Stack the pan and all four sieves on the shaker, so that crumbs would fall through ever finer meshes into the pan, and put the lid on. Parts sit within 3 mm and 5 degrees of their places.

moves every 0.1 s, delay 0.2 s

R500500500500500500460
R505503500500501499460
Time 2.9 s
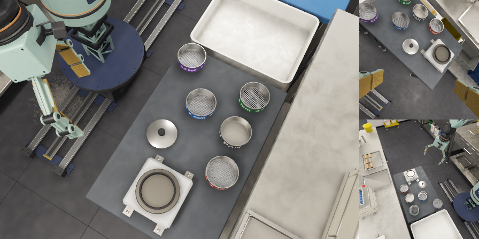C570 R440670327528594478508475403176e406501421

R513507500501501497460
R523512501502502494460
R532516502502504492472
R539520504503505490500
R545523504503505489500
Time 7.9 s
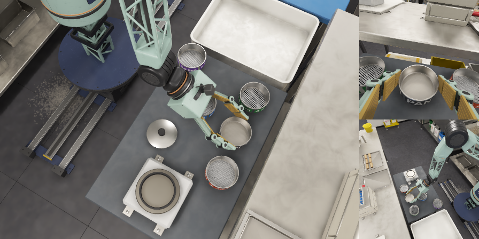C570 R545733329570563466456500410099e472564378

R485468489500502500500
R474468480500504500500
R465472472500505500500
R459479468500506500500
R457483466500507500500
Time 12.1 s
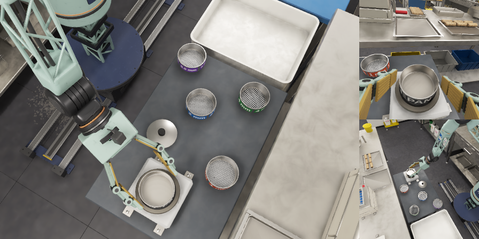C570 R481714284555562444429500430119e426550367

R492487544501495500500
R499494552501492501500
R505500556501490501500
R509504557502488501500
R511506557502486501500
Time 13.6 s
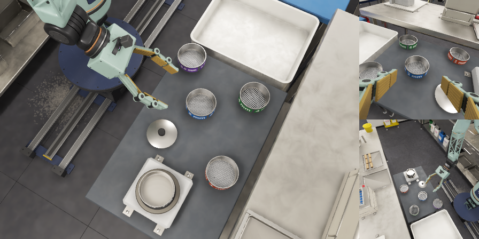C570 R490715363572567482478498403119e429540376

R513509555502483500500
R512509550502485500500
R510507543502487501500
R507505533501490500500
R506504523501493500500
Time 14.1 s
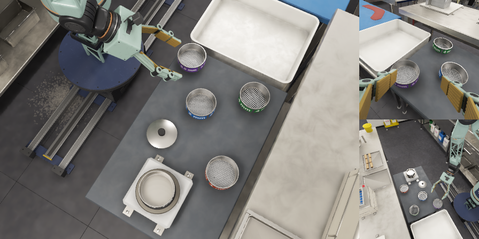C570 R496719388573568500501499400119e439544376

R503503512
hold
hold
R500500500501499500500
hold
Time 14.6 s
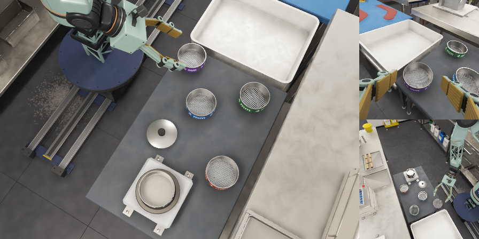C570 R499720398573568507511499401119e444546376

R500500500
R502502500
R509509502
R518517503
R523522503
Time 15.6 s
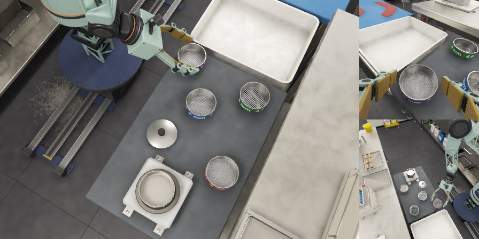C570 R510731400572568509512500401119e457557374

hold
hold
R500500500500500500469
hold
hold
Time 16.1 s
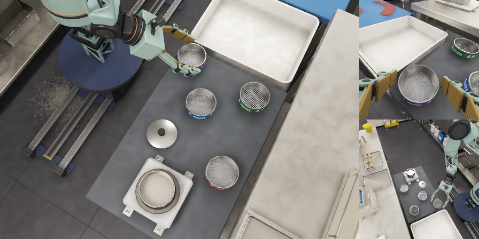C570 R511732400573568509512500401119e460558374

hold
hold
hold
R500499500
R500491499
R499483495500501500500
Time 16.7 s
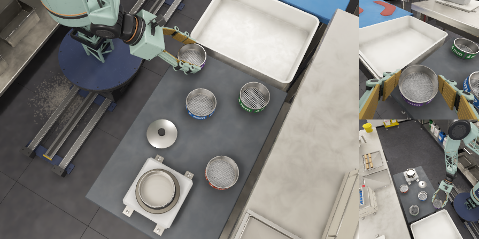C570 R511732400573568509512500401099e460558374

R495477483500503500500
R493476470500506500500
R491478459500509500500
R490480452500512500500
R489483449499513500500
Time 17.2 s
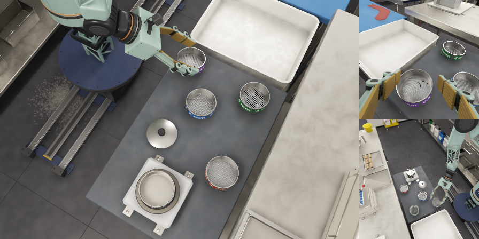C570 R509723391573568505506501400100e453548378

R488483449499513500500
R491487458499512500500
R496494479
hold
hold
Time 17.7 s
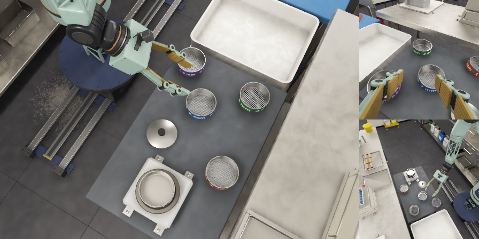C570 R503715368572568491486502401088e440539381

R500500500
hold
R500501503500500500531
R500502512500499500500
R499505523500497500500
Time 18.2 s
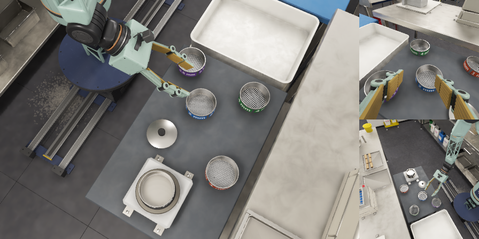C570 R504715367572568489485500401088e440539381

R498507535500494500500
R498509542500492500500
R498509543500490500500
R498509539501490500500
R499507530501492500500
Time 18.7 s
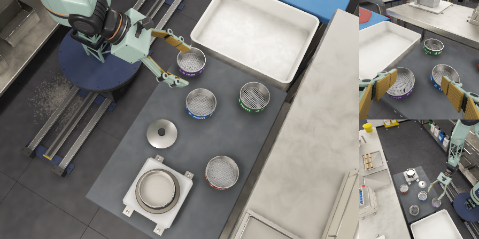C570 R503718383573568495494499400119e444541380

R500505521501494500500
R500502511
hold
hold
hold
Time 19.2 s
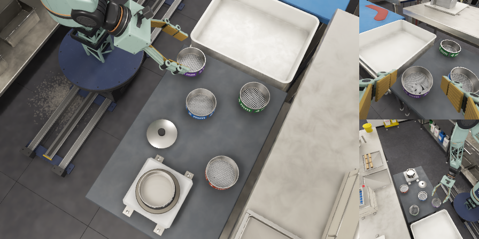C570 R503720395573568502503499400119e448545379

R506509500
R511518501
R516524501
R514522502
R512518502
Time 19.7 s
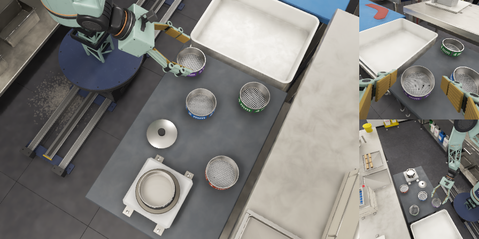C570 R506725395573569503504500400119e451549377

R509514501
R504506500
hold
hold
hold
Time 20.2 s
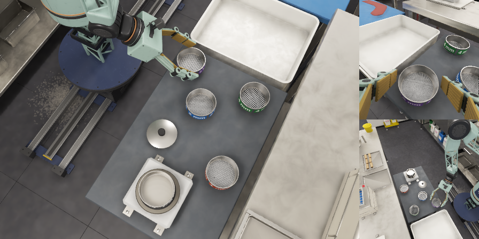C570 R510732395573568503504500400119e459558374

R500501500500500500469
hold
R500500500
hold
hold
hold
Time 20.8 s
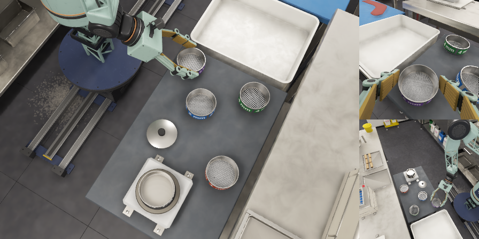C570 R510732395573568503504500400101e459558374

R500498500
R499490498
R498481494500501500500
R496474482500504500500
R493473469500507500500
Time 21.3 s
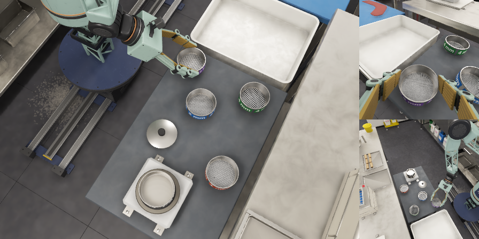C570 R510731395573568503504500400100e458557374

R490474457500509500500
R488475451500511500500
R488477447499513500500
R488478447499514500500
R489480446498514500500
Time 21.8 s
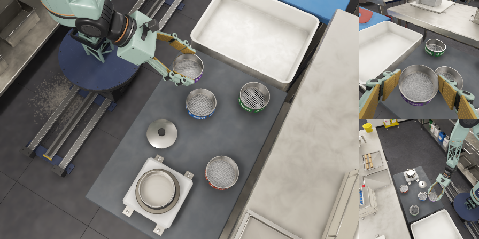C570 R506718378572569495491501400100e446542381

R488481447499514500500
R488481446498515500500
R488482445498515500500
R488485445498514500500
R487487444499514500500
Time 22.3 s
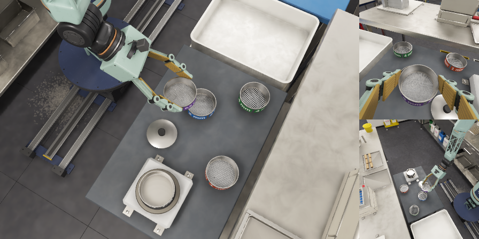C570 R499707350569568478469501405100e435532385

R487489444499514500500
R487492444499514501500
R487494443498513501500
R488496443498513501500
R488499443498512500500
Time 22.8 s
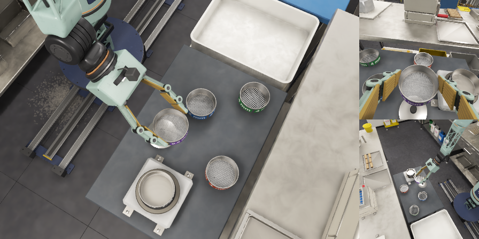C570 R492701321563569463448502415100e429530386

R488500445498511500500
R488502450498510500500
R490503457499508500500
R493502468498506500500
R496501478499504501500
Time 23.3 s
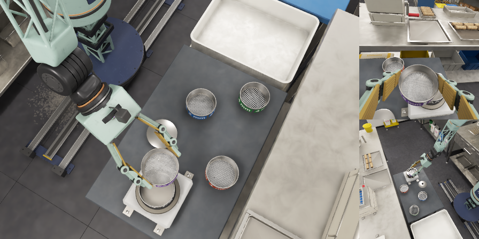C570 R485700292555569452433501426100e426535380

R498500489
R500501496499502500500
hold
hold
R501505500
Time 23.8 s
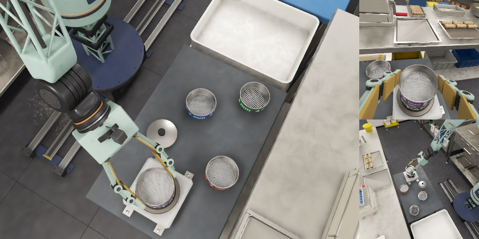C570 R483701281551569448429500430100e426538378

R501510500
R501512500
R500511501
R500509501
R500507500
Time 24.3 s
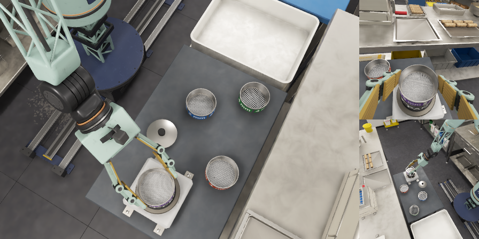C570 R483704282551568448428500430100e427540375

R500504500
hold
hold
R500502500501500501520
hold
R500502500500500500500
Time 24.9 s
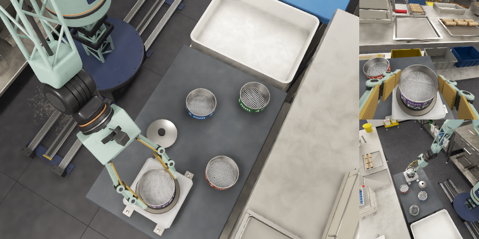C570 R483707282551568448428500430100e427542374

R500501500
hold
hold
R500495500
R500485500
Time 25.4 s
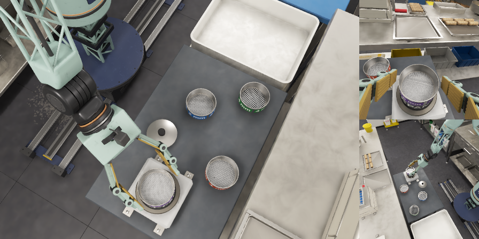C570 R483707282551568448428500430120e427542374

R506477503500499500500
R515473507500498500500
R528476512499496499500
R538483517499494499500
R544493520499493498500
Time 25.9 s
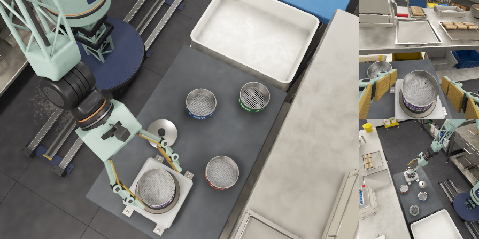C570 R486699283552568448429500429120e427537379

R547500522498493498500
R545508521498493497500
R544517520498493497500
R538528517499494497500
R532536515499495497500
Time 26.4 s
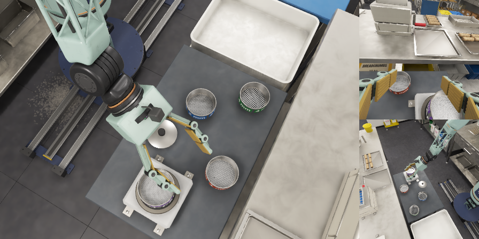C570 R508696293559565452437499422120e439536384

R523540511499496497500
R516539508499497497500
R509533505499498498500
R505525502499498499500
R503515501
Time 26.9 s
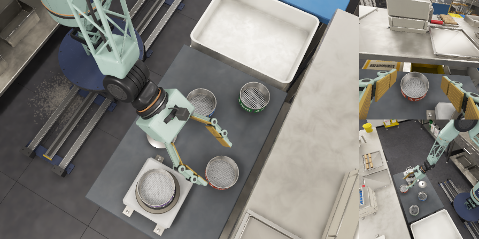C570 R524713300565562456444500417120e451550376

hold
R500501501
hold
hold
R504508497
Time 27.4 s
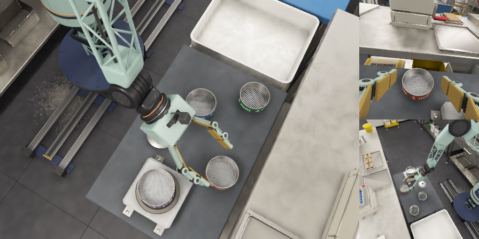C570 R526721301566561456445500416120e453557372

R509517494
R513525492
R512523492
R509518494
R507513496
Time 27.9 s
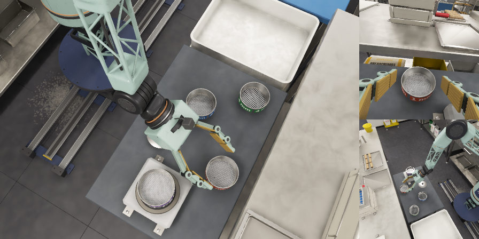C570 R529727299566562457445500416120e456563369

R504507499
hold
hold
hold
R500500499500500500469
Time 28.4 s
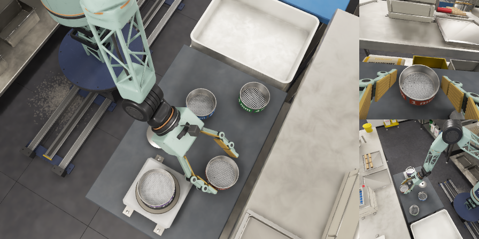C570 R532733297566561457445500416120e459569367

hold
hold
hold
hold
hold
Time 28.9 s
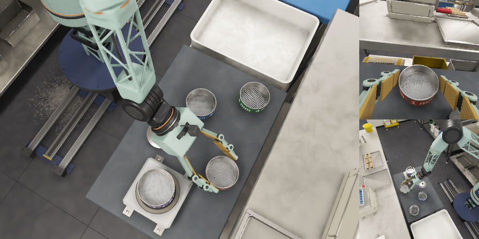C570 R532733297566561457445500416100e459569367

R500498500
R500490501
R500479501
R497467500
R493458498
R485452495501502500500
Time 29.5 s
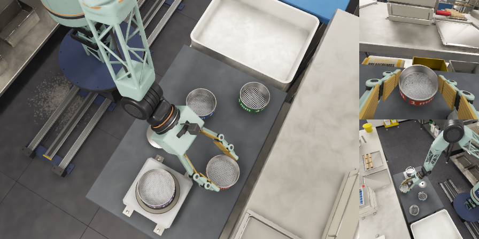C570 R532729297566561456445500416100e458565369

R477449493501503500500
R470452491500503500500
R464456489500504500500
R459463486500505500500
R454471485500506500500
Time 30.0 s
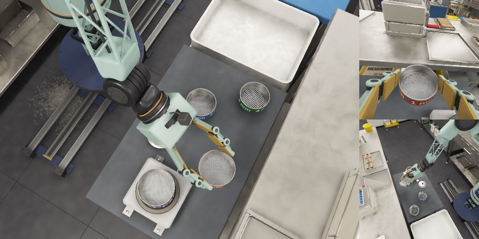C570 R525707295564562455442500418100e448545379

R449480484500506500500
R448490483499507500500
R451498484499507500500
R458504487500506500500
R469506490500505500500
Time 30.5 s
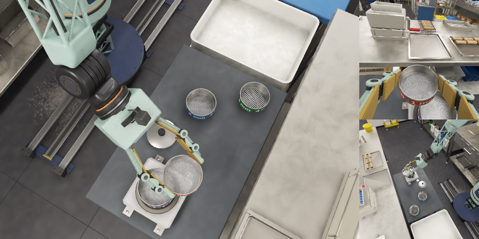C570 R498691287559562448434500425100e431534383

R479505493
R489503496500502501500
hold
hold
hold
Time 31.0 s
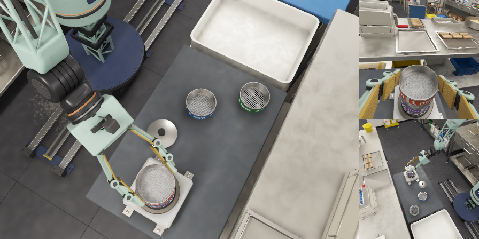C570 R483693282556561444429501429100e423535380

R500504500
R500510500
R500512500
R500510500
R500508500
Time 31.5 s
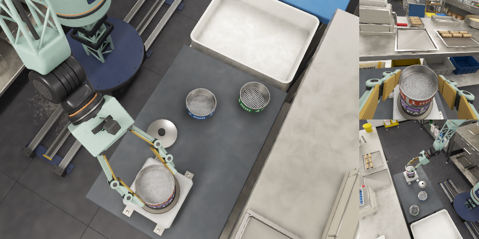C570 R483695282555562444429500430100e424536379

R500507500
R500504501
hold
R500501500
hold
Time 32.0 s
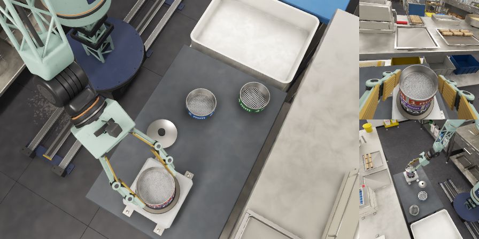C570 R483699282556561444429500430100e424539376

R500501500500500500520
R500501500
hold
hold
hold
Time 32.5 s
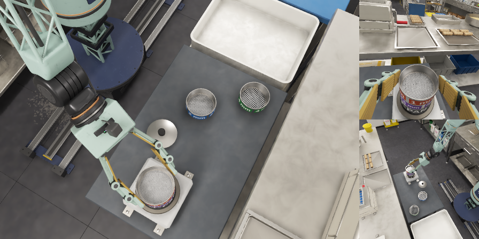C570 R483699282555562444429500430110e424539376

hold
R499499501
R495493505
R490487511500501500500
R485481521
R485480529
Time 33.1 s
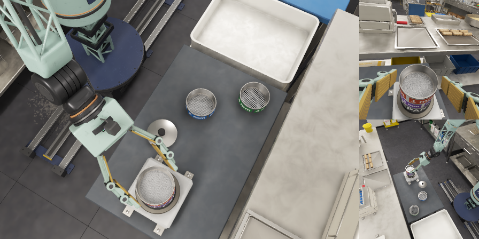C570 R481697284555561444429500430120e424538377

R491487540501499500500
R500498549501497501500
R511509552501495501500
R517515550501494501500
R521522548502493501500
